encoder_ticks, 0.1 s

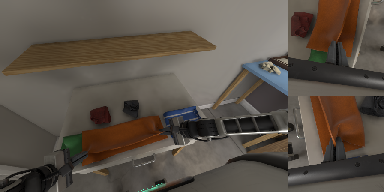R joints 35 73 -90 129 -164 22 -10, 293 -157 841, 39 56 -73, 89 -1 46, 3. L joints 24 82 -83 141 -2 -36 0, 268 195 870, 50 -39 -77, -84 1 -54, 3. Torso joints 474. Base. Head -14 49. Camera 116 -19 1344, 64 -16 -75, -25 -97 0
2442,2878,1028,3514,181,2301,1931,3,2316,2979,1105,3653,2020,1639,2046,3,474,0,0,2048,1886,2602

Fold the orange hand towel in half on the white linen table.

2221,2864,1232,3504,179,2299,1856,0,2271,2972,1098,3638,1901,1650,2112,3,474,0,0,2048,1886,2601
